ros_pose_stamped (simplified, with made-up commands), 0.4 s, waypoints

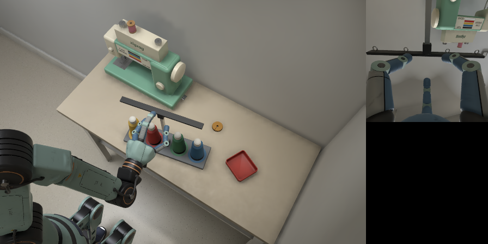R 445 -143 293, 98 22 -2, -18 86 47, 70, tips 0 -43 147, 37 21 147, -37 22 147. Base. Camera 115 -512 1230, 36 28 -89, 56 -83 -3
pose: {position: {x: 0.4448, y: -0.1435, z: 0.2931}, orientation: {x: 0.095, y: 0.709, z: 0.242, w: 0.655}}
gripper: {position: 0.0699}
thumb: {thumb_x: 0.0000, thumb_y: -0.0430, thumb_z: 0.1467}
index: {index_x: 0.0370, index_y: 0.0214, index_z: 0.1468}
middle: {middle_x: -0.0374, middle_y: 0.0216, middle_z: 0.1467}
base: {forward: 0.0000, left: 0.0000, turn_left: 0.000}

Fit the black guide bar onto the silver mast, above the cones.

pose: {position: {x: 0.3956, y: -0.1543, z: 0.3569}, orientation: {x: 0.095, y: 0.709, z: 0.243, w: 0.655}}
gripper: {position: 0.0700}
thumb: {thumb_x: 0.0000, thumb_y: -0.0428, thumb_z: 0.1467}
index: {index_x: 0.0373, index_y: 0.0215, index_z: 0.1468}
middle: {middle_x: -0.0374, middle_y: 0.0215, middle_z: 0.1468}
base: {forward: 0.0002, left: -0.0001, turn_left: 0.000}
